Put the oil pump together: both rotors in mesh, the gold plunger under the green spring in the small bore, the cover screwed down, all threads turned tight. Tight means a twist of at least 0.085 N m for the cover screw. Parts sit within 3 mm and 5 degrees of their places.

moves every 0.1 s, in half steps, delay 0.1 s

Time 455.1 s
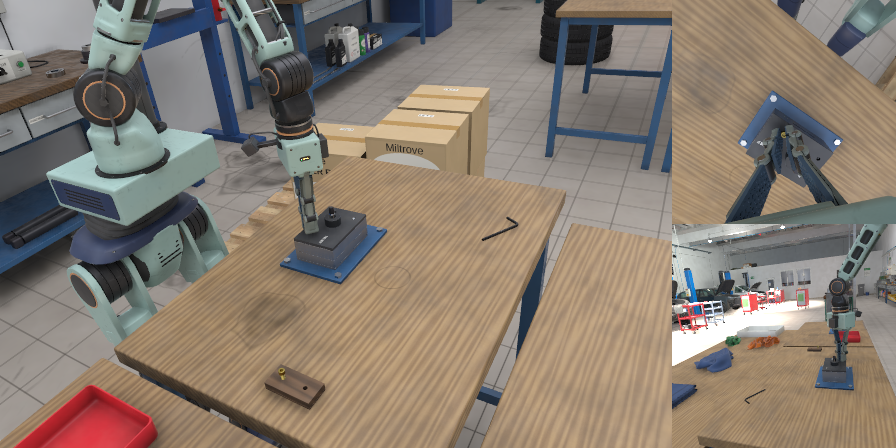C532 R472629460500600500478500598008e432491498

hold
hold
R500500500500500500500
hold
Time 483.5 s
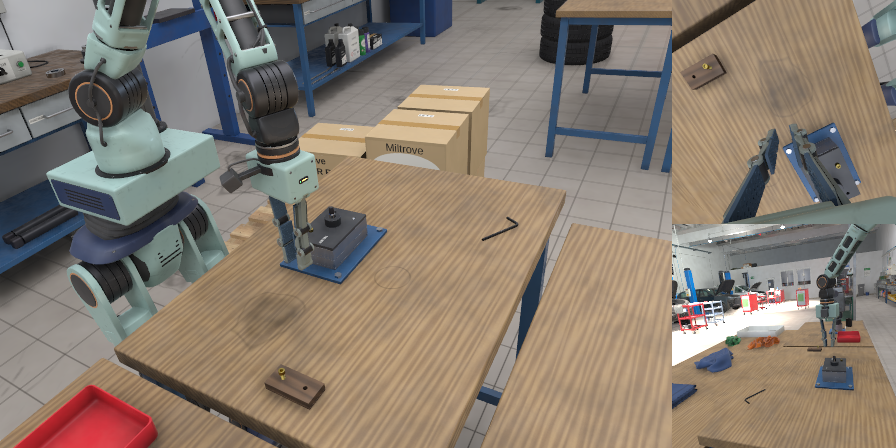C532 R468624422500600501419499559023e433493474

R492500410498432499500
R490500410501430498500
R490500410501430498500
R490502410499430498500
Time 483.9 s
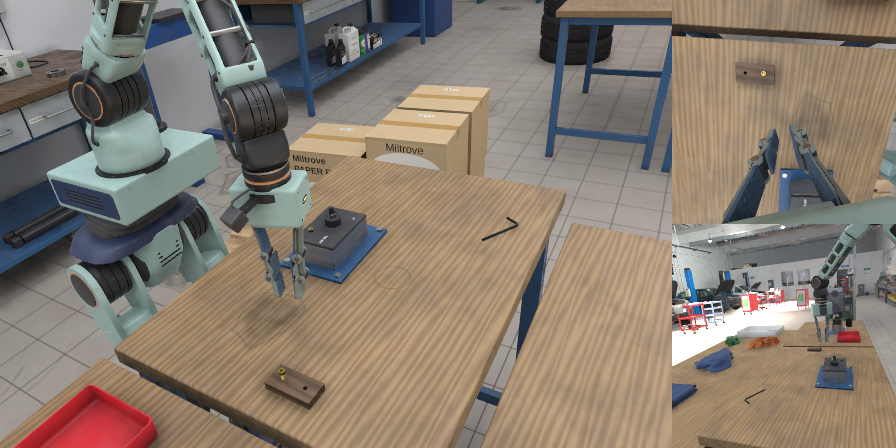C532 R467624404500600501401500516023e433497463

R492506412499430498500
R491514416498432499500
R492526425498438499500
R497534453501450498500
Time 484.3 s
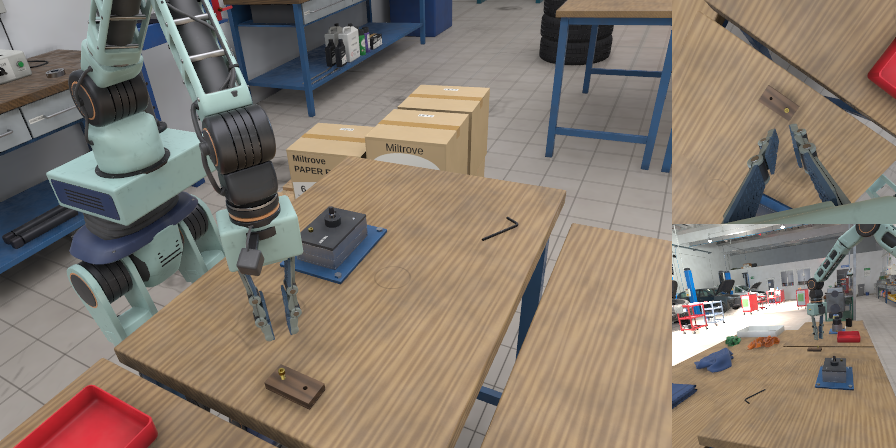C532 R465626385500600500406500465023e431503449

R498536477501462498500
R500526492498476499500
R501516498498488499500
R501508502498494499500
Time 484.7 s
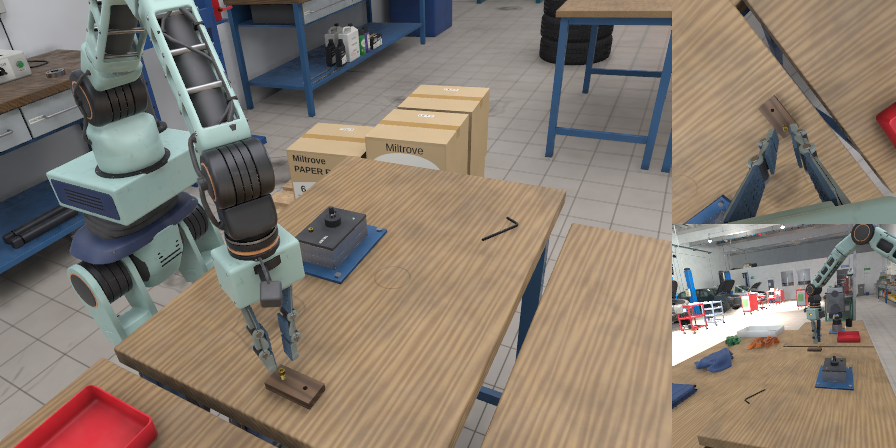C532 R464632380500600501418500443023e430509441

hold
R500500500
R500500500500500500500
hold
hold
